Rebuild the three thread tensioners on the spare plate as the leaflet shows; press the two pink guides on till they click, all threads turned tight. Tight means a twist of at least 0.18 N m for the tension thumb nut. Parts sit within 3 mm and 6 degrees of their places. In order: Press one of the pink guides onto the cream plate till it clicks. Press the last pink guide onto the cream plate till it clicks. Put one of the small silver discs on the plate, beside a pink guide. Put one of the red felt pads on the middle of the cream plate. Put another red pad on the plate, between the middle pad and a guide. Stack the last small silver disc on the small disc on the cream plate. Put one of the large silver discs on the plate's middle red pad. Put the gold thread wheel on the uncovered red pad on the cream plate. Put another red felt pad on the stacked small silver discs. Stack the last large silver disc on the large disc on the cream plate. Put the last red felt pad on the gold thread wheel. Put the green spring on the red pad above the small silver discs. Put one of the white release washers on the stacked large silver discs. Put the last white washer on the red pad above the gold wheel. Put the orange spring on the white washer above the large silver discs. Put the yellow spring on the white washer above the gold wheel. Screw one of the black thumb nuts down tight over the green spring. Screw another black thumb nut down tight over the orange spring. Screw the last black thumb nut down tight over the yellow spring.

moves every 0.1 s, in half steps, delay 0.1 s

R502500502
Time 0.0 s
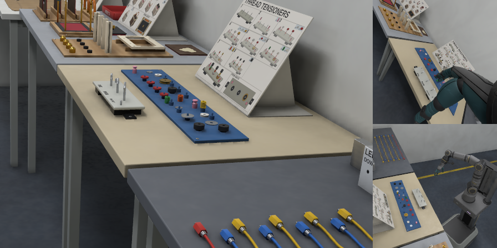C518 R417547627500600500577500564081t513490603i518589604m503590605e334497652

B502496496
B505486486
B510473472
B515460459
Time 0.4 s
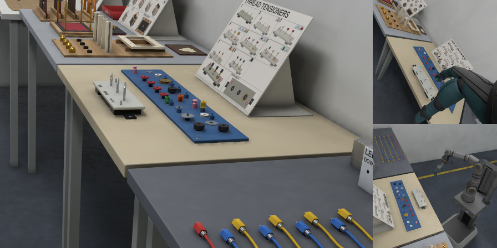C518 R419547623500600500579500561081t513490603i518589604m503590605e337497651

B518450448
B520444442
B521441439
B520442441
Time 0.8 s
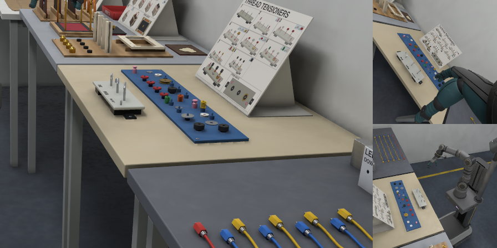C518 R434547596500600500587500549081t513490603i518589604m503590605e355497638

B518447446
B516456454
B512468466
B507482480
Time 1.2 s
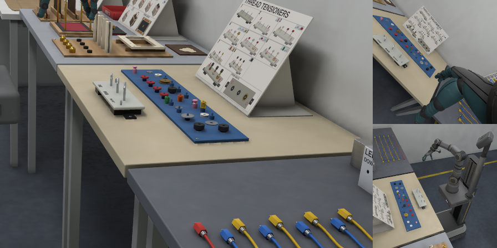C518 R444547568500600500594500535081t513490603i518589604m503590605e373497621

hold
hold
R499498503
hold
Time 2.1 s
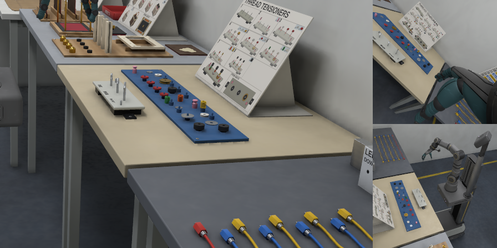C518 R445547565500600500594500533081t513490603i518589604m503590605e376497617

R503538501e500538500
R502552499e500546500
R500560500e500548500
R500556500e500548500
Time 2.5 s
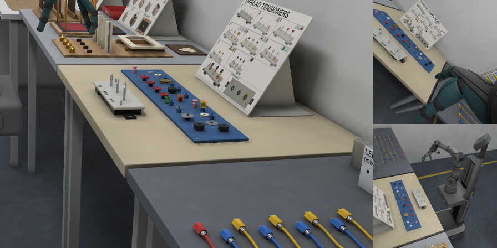C518 R445556565500600500594500533081t513490603i518589604m503590605e376505617

R503548501e500548500
R503546501e500548500
R503546501e500548500
R502548499e500548500
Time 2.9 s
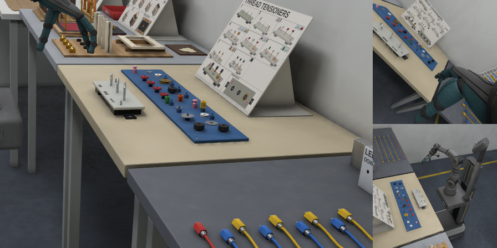C518 R445564565500600500594500533081t513490603i518589604m503590605e376512617

R502544499e500548500
R502536499e500548500
Re500532500
hold
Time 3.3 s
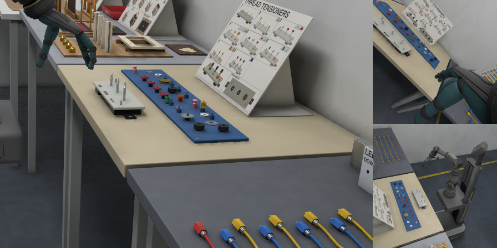C518 R445572564500600500594500533081t513490603i518589604m503590605e376521617

hold
hold
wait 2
Ri499500500m500496500
Ri498500500m500476497
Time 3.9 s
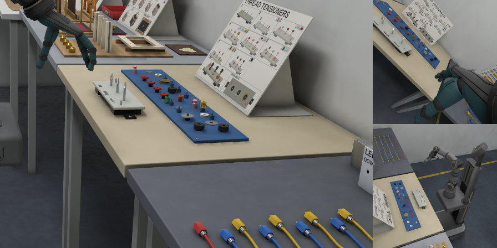C518 R445572564500600500594500533081t513490603i518589604m503589605e376522617

Ri496500500m501455480
Ri496500500m501456466
Rm501474463
Rm500491477
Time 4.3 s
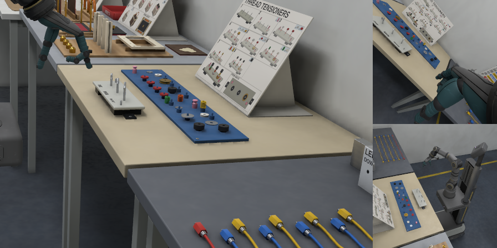C518 R445572564500600500594500533063t513490603i514589604m504541579e376522617

Rm501498491
Rm501499497
R501500502t500502501i500498501
R503492510t500507501i500493499
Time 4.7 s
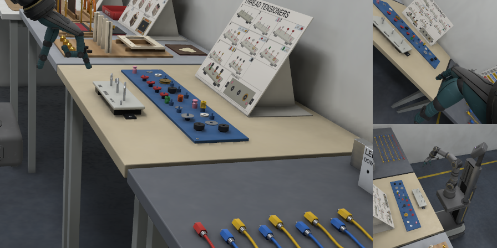C518 R445572564500600500594500533060t513489603i513588604m505536563e376522617

R504486522500498500500t500510499i500488494m500500499
R509486545t500512494i500487488
R512494570500496500500i500489488
R516504597500494500500i500490492
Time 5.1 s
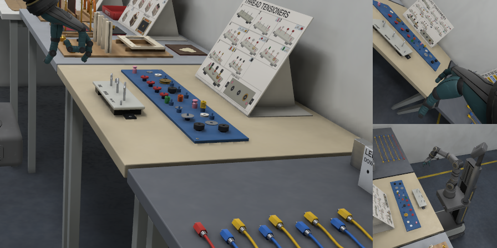C518 R446570570500600500594500534038t513503602i513572596m506536562e374522618

R520512613500494500500t497498492i501490497
R522516621500494500500t499496489i500495499
R522516625500492500500t499499488i501495500
R520518626501492502500t500507492
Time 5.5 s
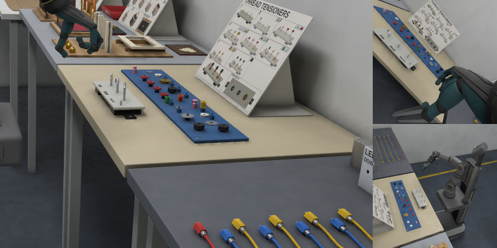C518 R449572590500600499593500537030t513507597i514562591m506536562e364524624

R522518625503492501500t500511495i500497500
R521516624502494499500t501511498e475510517
R521516624502492499500t500504499e481510516
R519518624502492499500t500501500
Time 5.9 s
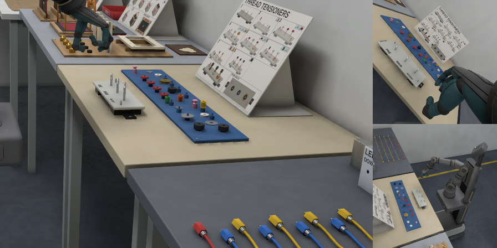C518 R453575614500600499591500542017t514517591i514558591m506536562e358526627

R522518625502492499500t500501500
R522516625502494499500t500500499i500499500
R522516625500494500500t500506498i501493498m500500498
R522516625502492499500t500501500i500499500m499500500
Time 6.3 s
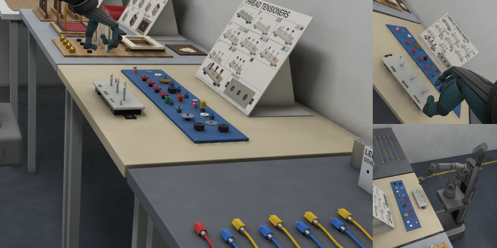C518 R456579637500600499589500546016t514518590i514558591m506536562e356527629

R522518625502492499500t501506499i501496498m500500499
R522516625502492499500t500499501i499504501m500500501
R523516624502494499500t500499501
R523516624502494499500
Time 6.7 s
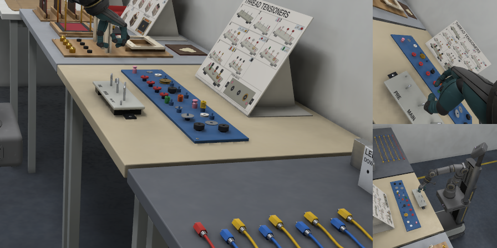C518 R460582660500600499587500550012t514522590i514556591m505536562e361525629

R522518623502492499500
R522518621502492499500
R522516616503492501500
R522510616503494501500
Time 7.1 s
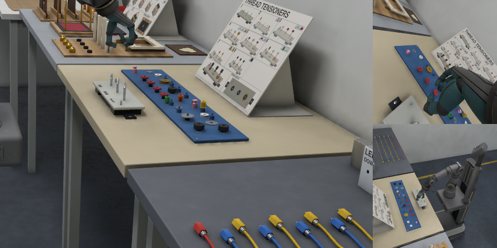C518 R463586682500600499584501554014t514521591i514558591m505536562e374523628

R524508617504494498500
R526510621504494498500
R525518624504494498500
R524528622502494499500
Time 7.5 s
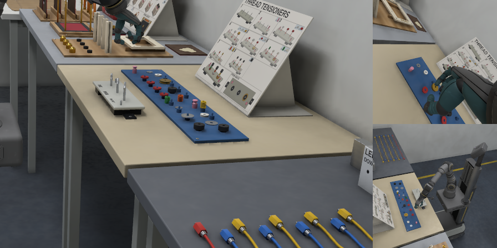C518 R466587704499600500582501557014t514521591i514558591m505536562e399526623

R524540617501494497500
R520550595499494498500
R514556564499496498500
R509548531
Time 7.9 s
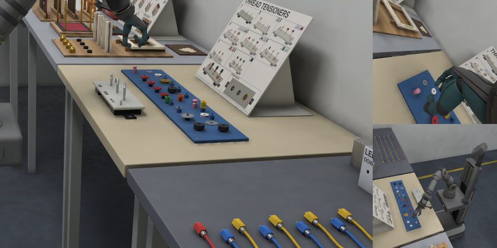C518 R470595725499600500580501561014t514521591i514558591m505536562e415536635

R507534510501498497500
R504518500
hold
hold
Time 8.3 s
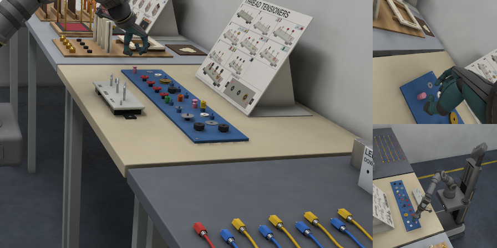C518 R470600727500600500579500562014t514521591i514558591m505536562e418540639

hold
hold
hold
R503498496
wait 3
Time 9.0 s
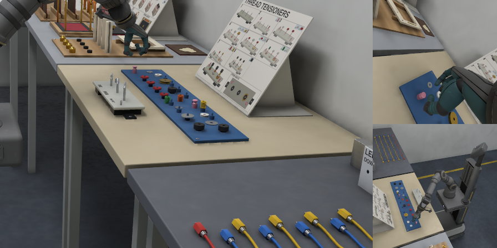C518 R471600727500600500579500562014t514521591i514558591m505536562e418540639

R503514496
R503530496
R503546496
R501550497
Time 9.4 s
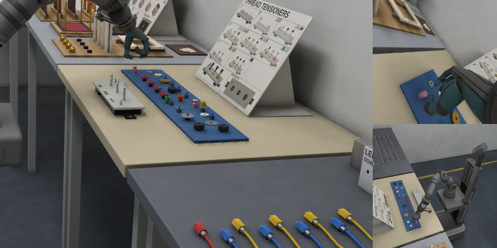C518 R471604727500600500579500561014t514521591i514558591m505536562e418540639

R501542497
R499528498t500503500i500497500
R502514499t501505500i501495500
R502506499
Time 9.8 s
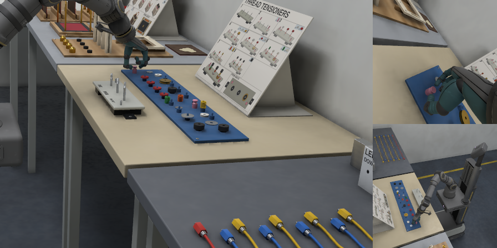C518 R471611727500600500579500562012t514522591i514557591m505536562e419541641

Ri501495500
Ri500495500
Rt500501500i500495500
Rt500502500i500495500
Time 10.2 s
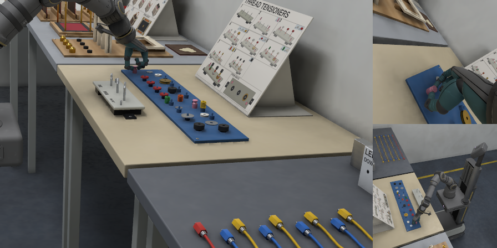C518 R471612727500600500579500562005t515526591i515551592m505536562e419542641

Rt500503500i501495500
Rt500500499i500499499
Rt500502498i500497498m500500499
Rt501505497i501495497m500500497
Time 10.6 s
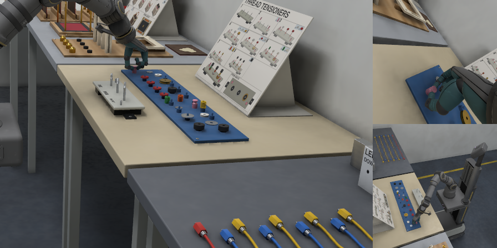C518 R471611727500600500579500562004t515526591i515548592m505536562e419542641

Ri501495497
Rt501507498i501494497m500500497
R501492497m500500497
R500484496
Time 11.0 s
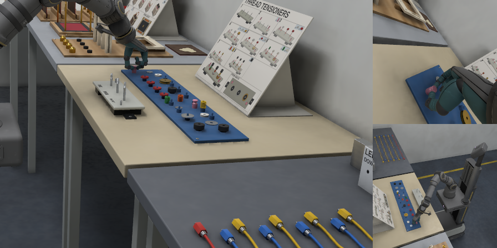C518 R471612727500600500579500562003t515527590i515548591m505536559e419542641

R497470486500504500500m500500497
R495462467500506500500
R490462438500508500500e470460452
R484470410501510502500m500500498
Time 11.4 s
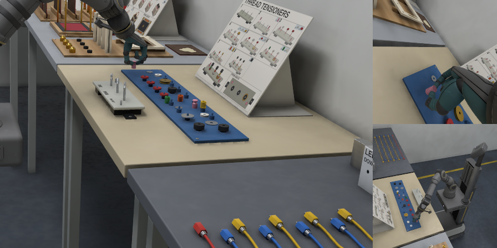C518 R470606723501600500580499560002t515527590i515548592m505536555e417539639

R481480393501512502500
R480486387498512501500
R480488387498512501500m500501499
R480488387498512501500
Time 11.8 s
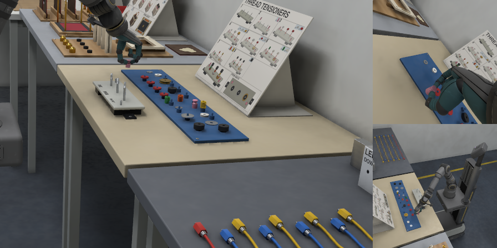C518 R467603704501600501584499554002t515527590i515548592m505536554e407530628

R477490386499512503500
R479494390499512503500
R484502408498510501500
R490506429500508500500
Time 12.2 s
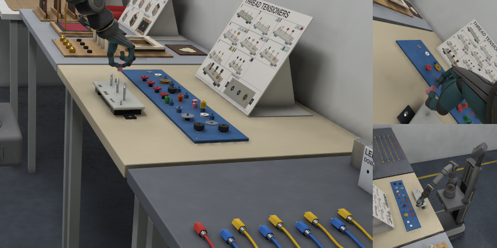C518 R463601684500600500588500547003t515527590i515548592m505537553e387523624

R494508456500506500500
R497508475
R499506489
hold
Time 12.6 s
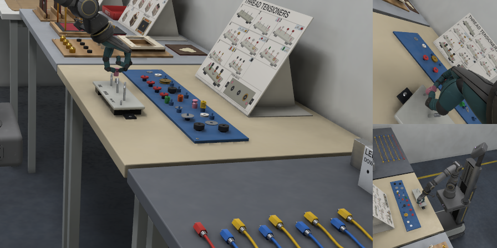C518 R462603677500600501590499544003t515527590i515548592m505537553e378523627

hold
R502500499
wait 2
R502504499
R503510496
R503516496
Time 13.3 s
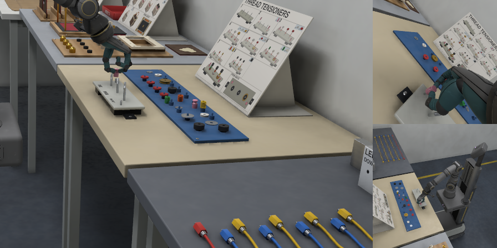C518 R462603676500600500590500544003t515527590i515548592m505537553e378523627

R502518499
R502514499
R502510499
hold
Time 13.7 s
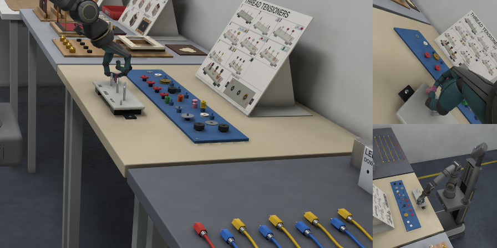C518 R462606676500600500590500544003t515527590i515548592m505537553e380523626

hold
hold
R502504499t500507497i501492496
R502508499t500510496i502490494
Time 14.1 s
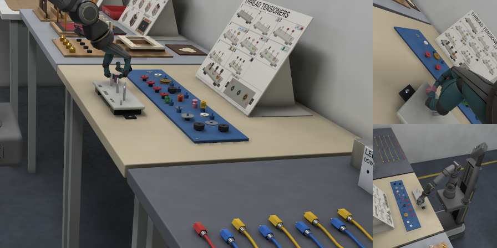C518 R462607676500600500590500544003t515527590i515548592m505537553e380523626

R502512499t501510495
R502514499i502489494
R501516497
R499516498
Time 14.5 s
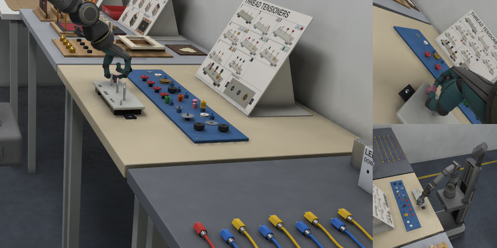C518 R462607676501600501590499544004t515526590i517547591m505537553e382523626

R498516501
hold
hold
hold
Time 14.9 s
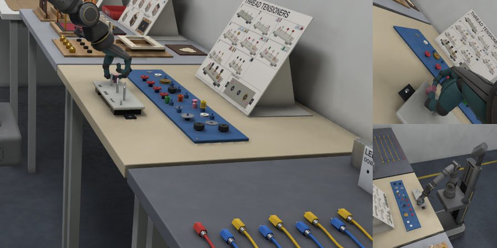C518 R462608676501600501590499544004t516526590i519547591m505537553e382523626

R498508501
R498500501
R498496501
R498494501
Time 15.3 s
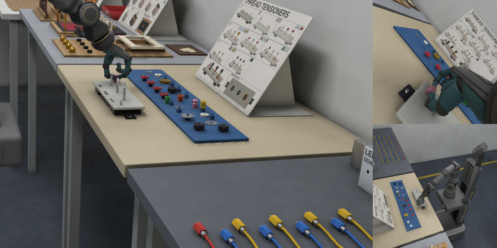C518 R462607676500600501590500544004t515526590i519547591m505537553e382523626

R497494499
hold
hold
hold
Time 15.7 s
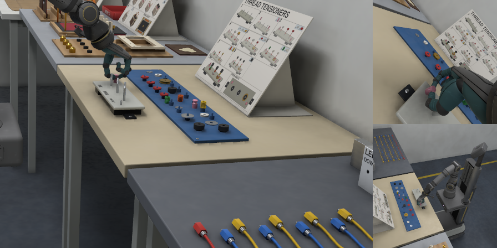C518 R462607676500600500590500544003t514527591i519547592m505537553e380523626

Rt501506497i499494496
R500496500500502500500t501500500i500499500
Rt500499500i500501500
R500494500500500500500t500498500i500502500
R500490500t500498499i500502499
R502482499t500501499i500499499
